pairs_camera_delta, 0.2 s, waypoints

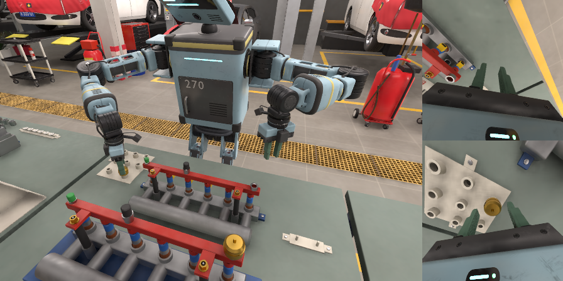R -367 108 905, 0 84 54, 35 50 -79, 62. L 211 49 769, -1 84 54, 93 -18 31, 28. Base. Camera 1486, 0 -84 -54

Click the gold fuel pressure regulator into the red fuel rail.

R: position x=+0 y=+12 z=+8 rotation rx=-0.2 ry=-0.2 rz=+0.3 | L: position x=+0 y=+0 z=+0 rotation rx=-0.2 ry=+0.3 rz=-0.1 | base forward=+0 left=-1 turn_left=+0.0
